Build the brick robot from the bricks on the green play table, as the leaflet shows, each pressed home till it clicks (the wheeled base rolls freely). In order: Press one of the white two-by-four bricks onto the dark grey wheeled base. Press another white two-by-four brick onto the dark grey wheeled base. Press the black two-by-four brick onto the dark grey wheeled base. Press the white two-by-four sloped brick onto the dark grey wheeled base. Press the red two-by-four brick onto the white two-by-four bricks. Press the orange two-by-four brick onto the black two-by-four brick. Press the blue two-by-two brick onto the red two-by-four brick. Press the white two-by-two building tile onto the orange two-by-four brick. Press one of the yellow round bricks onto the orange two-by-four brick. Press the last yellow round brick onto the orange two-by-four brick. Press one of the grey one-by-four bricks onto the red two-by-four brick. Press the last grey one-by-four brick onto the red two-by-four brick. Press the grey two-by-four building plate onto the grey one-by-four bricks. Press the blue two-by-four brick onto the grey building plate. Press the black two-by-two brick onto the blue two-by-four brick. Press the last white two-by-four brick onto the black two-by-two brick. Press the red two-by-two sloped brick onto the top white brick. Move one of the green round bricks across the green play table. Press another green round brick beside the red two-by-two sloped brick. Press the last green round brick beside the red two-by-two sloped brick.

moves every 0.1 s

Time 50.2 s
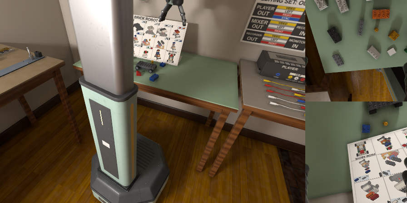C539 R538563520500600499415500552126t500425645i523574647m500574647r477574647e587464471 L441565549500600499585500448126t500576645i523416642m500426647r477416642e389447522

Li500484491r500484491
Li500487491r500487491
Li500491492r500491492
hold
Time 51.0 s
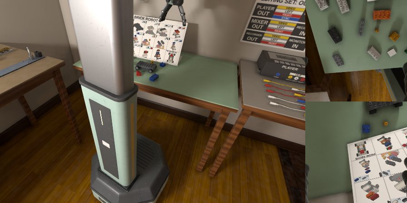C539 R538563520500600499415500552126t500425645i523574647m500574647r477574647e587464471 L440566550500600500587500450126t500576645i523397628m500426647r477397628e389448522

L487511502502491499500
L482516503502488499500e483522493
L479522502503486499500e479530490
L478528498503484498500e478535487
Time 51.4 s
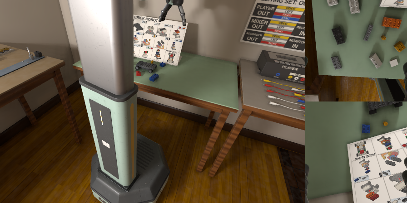C539 R538563520500600499415500552126t500425645i523574647m500574647r477574647e587464471 L432575551502600503595499467126t500576645i523398629m500426647r477398629e381457518

L477533494502482499500e478538485
L479537489501482500500e481543484
L482541483501482500500e485546484
L488542479500484500500e487547481
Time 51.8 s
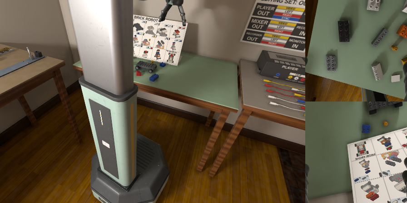C539 R538563519500600499415500552126t500425645i523574647m500574647r477574647e587464471 L424593547502600505600499494126t500576645i523398629m500426647r477398629e372475511

R501499499 L493540476499486500500e491548481
L498540473498487500500e495547482
L502536474498489501500e499543484
L506529476498491501500e501537486
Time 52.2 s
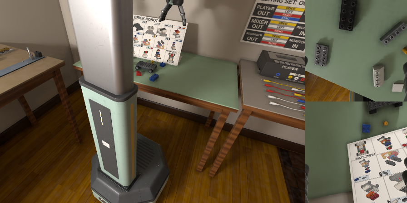C539 R538563520500600499415500552126t500425645i523574647m500574647r477574647e587464471 L423608537501600502599499511126t500576645i523398629m500426647r477398629e370494504

L507523479499494500500
L505517484499496500500
L504509491
L502502496500499500500
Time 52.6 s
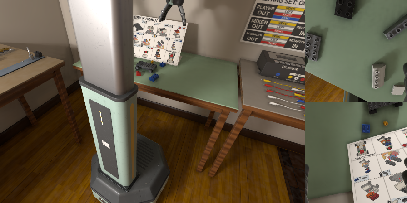C539 R538563520500600499415500552126t500425645i523574647m500574647r477574647e587464471 L426616531500600500598500518126t500576645i523398629m500426647r477398629e370503500

hold
L500499499
hold
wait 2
L500498498
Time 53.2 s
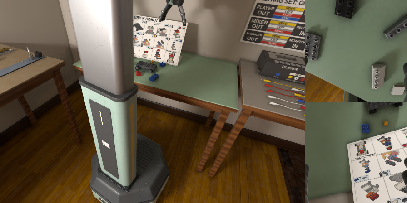C539 R538563520500600499415500552126t500425645i523574647m500574647r477574647e587464471 L426616530500600500598500518126t500576645i523398629m500426647r477398629e370503500

L500498497
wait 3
Ri500502499r500502499
Ri500509496r500509496
Ri500514493r500514493
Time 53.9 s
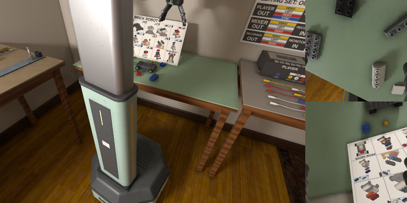C539 R538563520500600499415500552126t500425645i523576646m500574647r477576646e587464471 L426616530500600500598500518126t500576645i523398629m500426647r477398629e370503500

Ri500523487r500523487
Ri500516490r500516490
Ri500513491r500513491
Ri500508493r500508493
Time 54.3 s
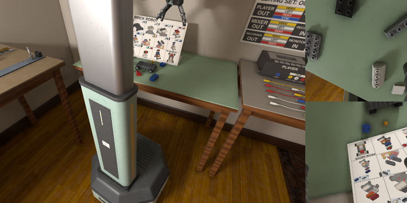C539 R538563520500600499415500552126t500424645i523596635m500574647r477596635e587464471 L426616530500600500598500518126t500576645i523398629m500426647r477398629e370503500

hold
hold
B500503500
Ri500501499r500501499 B500511500
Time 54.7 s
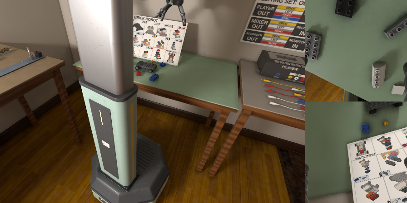C539 R538563520500600499415500552126t500424645i523602629m500574647r477602629e586464471 L425616530500600500598500518126t500576645i523398629m500426647r477398629e370503500

B500523500
B500536500
L496501501 B500545501
B500550501
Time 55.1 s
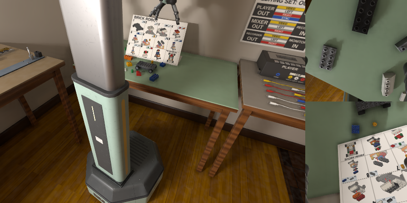C539 R526563527499600499414500552126t500424645i523602629m500574647r477602629e574464479 L414616537500600500598500518126t500576645i523398629m500426647r477398629e358503508

B500550501
B501547500
L503497497500500501500 B501541500
B500529500
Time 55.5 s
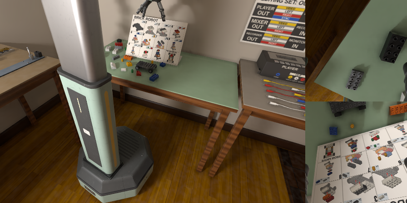C539 R509563538500600499414501552126t500424645i523602629m500574647r477602629e557464490 L396616548501600500598499518126t500576645i523398629m500426647r477398629e340503519

B500517500
hold
hold
hold
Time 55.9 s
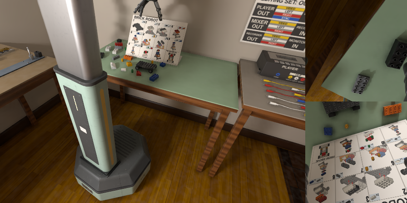C539 R504563541500600499414500552126t500424645i523602629m500574647r477602629e554464492 L392616551500600500598500518126t500576645i523398629m500426647r477398629e337504521

hold
hold
hold
hold
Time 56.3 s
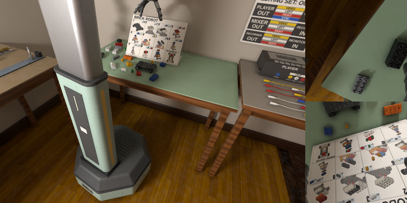C539 R504563541500600499414500552126t500424645i523602629m500574647r477602629e553464492 L392616551500600500598500518126t500576645i523398629m500426647r477398629e337503521

hold
hold
R511494491500486500500t500503500m500498500e503482495 L511492510500502500500t500497500m500503500
R520489484500471500500t500506500m500494500e510472488 L521487523500504500500t500494500m500506500
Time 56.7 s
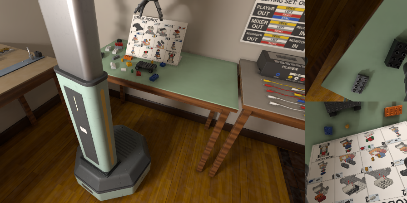C539 R506562539500600499410500544126t500425645i523602629m500573647r477602629e554461491 L393615553500600500599500517126t500575645i523398629m500427647r477398629e338505521

R525491481500465500500t500509500m500491500e516477484 L529491532500506501500t500491500m500509500
R526497479500463500500t500510500m500489500e520489483 L534499535500507501500t500490500m500510500
R527501479500462500500t500510500m500490500e521496483 L537505537500507501500t500490500m500511500e541530526
R527502479500462500500t500501501i500499501m500496501r500499501 L537510537500507501500t500492500m500511500e542517532
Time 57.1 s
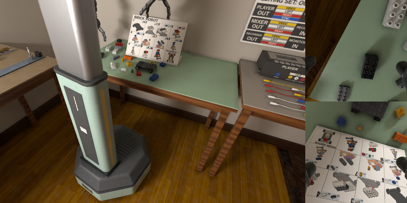C539 R517560531500600500401500490108t500436645i523602629m500561647r477602629e563454483 L408614568499600499600501507108t500564645i523398629m500438647r477398629e351519529

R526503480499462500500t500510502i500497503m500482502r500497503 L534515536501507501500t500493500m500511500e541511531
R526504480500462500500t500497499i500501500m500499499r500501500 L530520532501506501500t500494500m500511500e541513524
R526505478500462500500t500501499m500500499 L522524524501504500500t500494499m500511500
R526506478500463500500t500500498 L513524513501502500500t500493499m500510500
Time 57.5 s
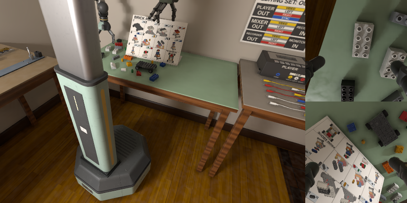C539 R529563523500600500422500437099t500438646i523602629m500555647r477602629e570451474 L421623582498600499600502498088t500557646i523398629m500451647r477398629e369525539

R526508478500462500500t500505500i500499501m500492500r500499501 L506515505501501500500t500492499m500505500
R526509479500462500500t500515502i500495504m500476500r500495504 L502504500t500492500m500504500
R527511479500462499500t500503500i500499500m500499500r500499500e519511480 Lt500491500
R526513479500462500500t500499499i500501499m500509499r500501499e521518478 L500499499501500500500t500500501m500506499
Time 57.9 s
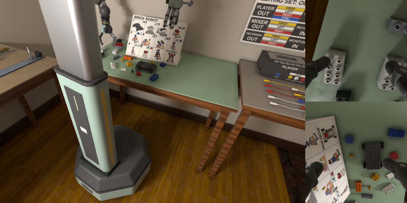C539 R540567514500600500470500405079t500446647i523600632m500542648r477600632e578452465 L422628584498600500600502497074t500549645i523398629m500457647r477398629e372527539

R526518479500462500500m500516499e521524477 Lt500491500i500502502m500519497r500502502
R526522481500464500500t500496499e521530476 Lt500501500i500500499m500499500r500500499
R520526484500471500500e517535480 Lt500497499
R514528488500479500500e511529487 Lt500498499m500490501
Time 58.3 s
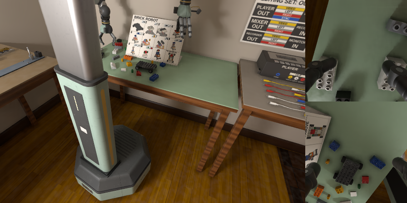C539 R551576506500600500521500402099t500441645i523603629m500557647r477603629e587464455 L422628584498600500600502497066t500546645i523400631m500463646r477400631e372527539

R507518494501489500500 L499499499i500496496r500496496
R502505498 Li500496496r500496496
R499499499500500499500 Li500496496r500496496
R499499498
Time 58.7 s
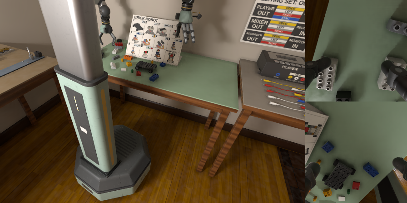C539 R552581505500600500531500405100t500441645i523603629m500558647r477603629e588468454 L422628584498600500600502497068t500544645i523401632m500458646r477401632e371527539

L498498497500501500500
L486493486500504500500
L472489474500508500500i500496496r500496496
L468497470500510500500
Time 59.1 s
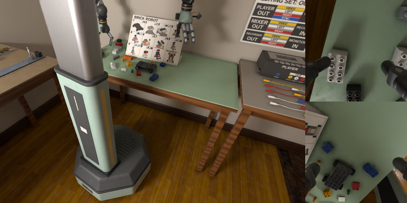C539 R553581505500600500531500405100t500441645i523603629m500558647r477603629e588468454 L416625578498600500600502491068t500544644i523402633m500458646r477402633e363524537

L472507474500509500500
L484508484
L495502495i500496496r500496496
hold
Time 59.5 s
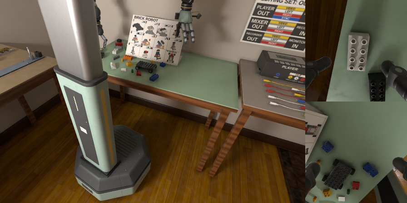C539 R552581504500600500530500405100t500441645i523603629m500558647r477603629e588468454 L408628571498600501599502483068t500544644i523402633m500458646r477402633e356520533

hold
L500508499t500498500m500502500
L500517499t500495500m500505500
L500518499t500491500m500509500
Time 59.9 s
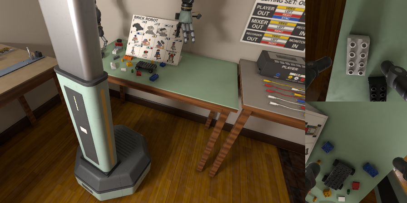C539 R552581505500600500531500405100t500441645i523603629m500558647r477603629e588468454 L408630572498600500599502483067t500543644i523402633m500459646r477402633e358522533

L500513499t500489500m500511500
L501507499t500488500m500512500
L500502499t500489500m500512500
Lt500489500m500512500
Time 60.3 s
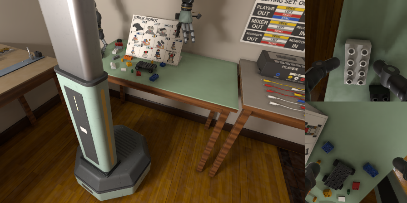C539 R552581505500600500531500405100t500441645i523603629m500558647r477603629e588468454 L408636572498600500599502483041t500531645i523402633m500472647r477402633e359524533

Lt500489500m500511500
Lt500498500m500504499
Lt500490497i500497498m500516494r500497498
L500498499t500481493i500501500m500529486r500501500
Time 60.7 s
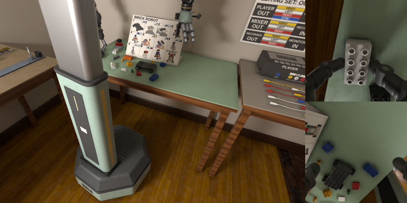C539 R552581505500600500531500405100t500441645i523603629m500558647r477603629e588468454 L408636572498600500599502483029t500525645i523402633m500479647r477402633e359524533

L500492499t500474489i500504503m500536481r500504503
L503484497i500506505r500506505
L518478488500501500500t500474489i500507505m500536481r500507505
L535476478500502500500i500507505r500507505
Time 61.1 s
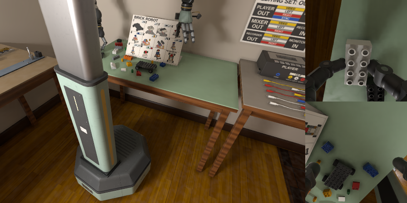C539 R552581505500600500531500405100t500441645i523603629m500558647r477603629e588468454 L411630570498600501598502483025t500523644i523406637m500481645r477406637e358522533

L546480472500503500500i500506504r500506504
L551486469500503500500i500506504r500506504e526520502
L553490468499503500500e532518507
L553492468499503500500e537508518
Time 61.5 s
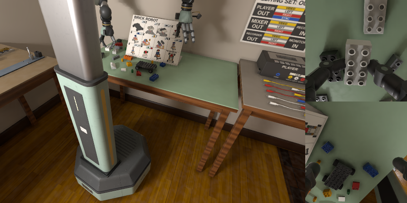C539 R552581505500600500530500405100t500441645i523603629m500558647r477603629e588468454 L433623557498600500598502478025t500523644i523414641m500481645r477414641e367528535

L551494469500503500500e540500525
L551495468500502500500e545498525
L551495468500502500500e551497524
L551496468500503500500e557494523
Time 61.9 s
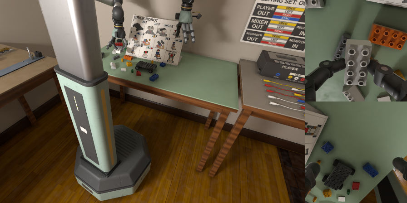C539 R552581505500600500531500405100t500441645i523603629m500558647r477603629e588468454 L455621543498600501597502475025t500523644i523415642m500481645r477415642e386528545

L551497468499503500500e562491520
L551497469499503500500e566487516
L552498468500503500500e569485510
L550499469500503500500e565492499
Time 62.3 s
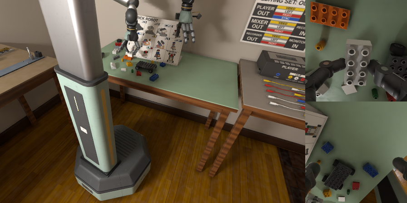C539 R553581505500600500531500405100t500441645i523603629m500558647r477603629e588468454 L478621530498600501595502470025t500523644i523415642m500481645r477415642e414523552

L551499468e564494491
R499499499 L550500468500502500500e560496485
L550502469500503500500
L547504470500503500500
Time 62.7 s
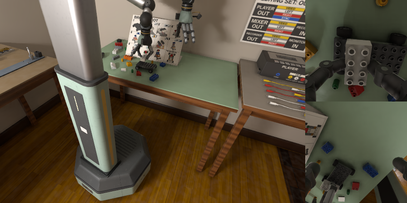C539 R553581504500600500531500405100t500441645i523603629m500558647r477603629e588468454 L500621516498600501594503467025t500523644i523415642m500481645r477415642e441522545

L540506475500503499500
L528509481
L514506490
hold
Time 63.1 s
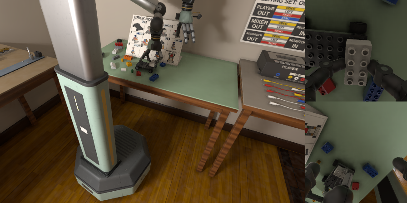C539 R553581504500600500531500405100t500441645i523603629m500558647r477603629e588468454 L514624508498600501593502464025t500523644i523415642m500481645r477415642e454523536

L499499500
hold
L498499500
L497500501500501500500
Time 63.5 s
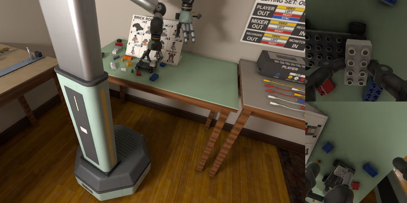C539 R553581504500600500531500405100t500441645i523603629m500558647r477603629e588468454 L514624508498600501593502464025t500523644i523415642m500481645r477415642e454523536

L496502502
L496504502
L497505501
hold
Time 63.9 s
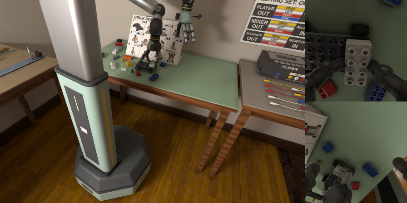C539 R553581504500600500530500405100t500441645i523603629m500558647r477603629e588468454 L513626509498600501593502463025t500523644i523415642m500481645r477415642e453524536

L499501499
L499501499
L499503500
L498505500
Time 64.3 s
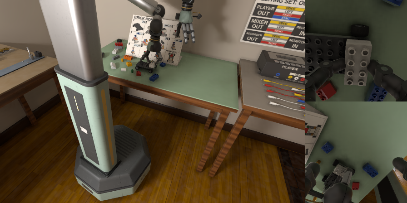C539 R553581504500600500531500405100t500441645i523603629m500558647r477603629e588468454 L513627508498600501593502463025t500523644i523415642m500481645r477415642e453524535

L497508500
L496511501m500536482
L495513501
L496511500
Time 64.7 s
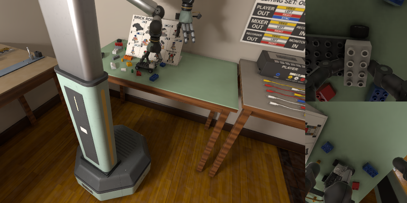C539 R553581504500600500531500405100t500441645i523603629m500558647r477603629e588468454 L513629508499600501593501463024t500522644i523415642m500480645r477415642e453525535

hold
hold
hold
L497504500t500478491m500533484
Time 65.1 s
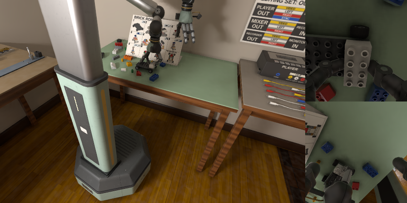C539 R553581504500600500531500405100t500441645i523603629m500558647r477603629e588468454 L513629508499600501593501463024t500522644i523415642m500480645r477415642e453525535

L498500500t500490497m500516495
L499500500t500501500m500501500
Lm500501500
L498500500m500499500
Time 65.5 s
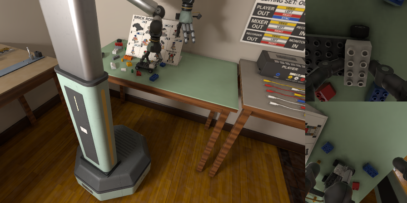C539 R553581504500600500531500405100t500441645i523603629m500558647r477603629e588468454 L513628508498600501593502463027t500524644i523415642m500479645r477415642e453525535

L498499500t500500499
L498491500t500501500m500498500
L496481501500499500500t500506500i500497498m500494500r500497498
L480475505500491500500t500511501i500490494m500488501r500490494
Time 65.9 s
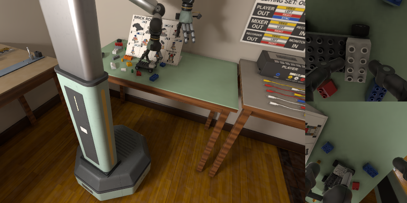C539 R553581504500600500531500405100t500441645i523603629m500558647r477603629e588468454 L513624509498600501593502464032t500526644i523415642m500476646r477415642e453523537

L463476510500481500500t500514501i500487491m500486501r500490493e470488529
L452483516500475500500t500514501i500487490m500487501r500490493e464481534
L448490520499473500500t500513500m500488500r500490492e457485530
L448496523499472500500t500513500i500495496m500488500
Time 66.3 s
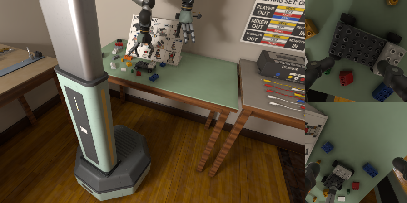C539 R553581504500600500531500405100t500441645i523603629m500558647r477603629e588468454 L497617514499600500600501492058t500538645i523402633m500463647r477404635e437518550

L450499526499471500500t500513500m500488500r500495496
L453500528499471501500t500513500i500494494m500488500r500496496
L455501531500471501500t500509500i500496496
L457503533500471500500r500498498
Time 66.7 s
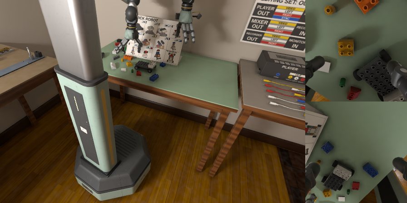C539 R553581504500600500531500405100t500441645i523603629m500558647r477603629e588468454 L473617528498600499591502541088t500553645i523400632m500448647r477398630e413516556

L458504535500471500500i500498498
L460505536500472500500
L462506539500471500500
L464507541499471501500i500498498
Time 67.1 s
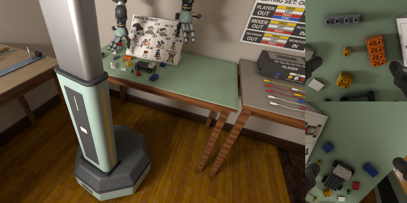C539 R552581505500600500531500405100t500441645i523603629m500558647r477603629e588468454 L458619542499600498569502573091t500555645i523401633m500446647r477397629e392513556

L466508543500472500500
L469511544500472500500
L472513543500474500500
L480516537500479500500i500495495
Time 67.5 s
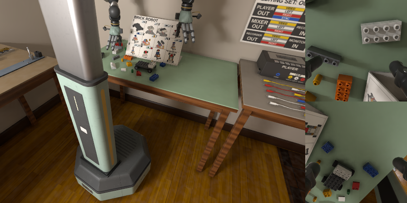C539 R552581505500600500530500405100t500441645i523603629m500558647r477603629e588468454 L443624564499600497527503596091t500556645i523403634m500446647r477397629e382512554

L486518528500484500500
L493511515500491500500
hold
hold
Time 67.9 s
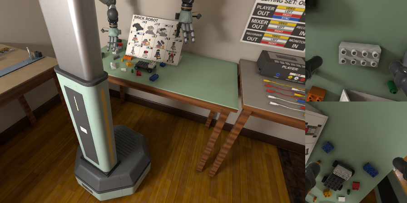C539 R552581505500600500531500405100t500441645i523603629m500558647r477603629e588468454 L439629572500600496512504599091t500556645i523402633m500446647r477397629e382513554

hold
L500506500501501500500t500498500m500501500
L500513501t500495500m500505500
L500514499t500491500m500508500
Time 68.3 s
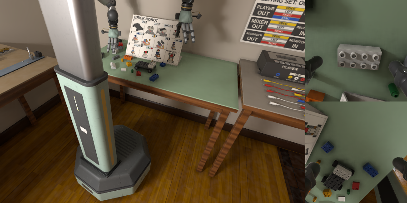C539 R552581505500600500531500405100t500441645i523603629m500558647r477603629e588468454 L439632572500600497513503599089t500554645i523402633m500447647r477397629e384515553

L500510499t500489500m500511500
L500505499t500491500m500512500
Lt500493500m500512500
L500499499t500495500m500511500
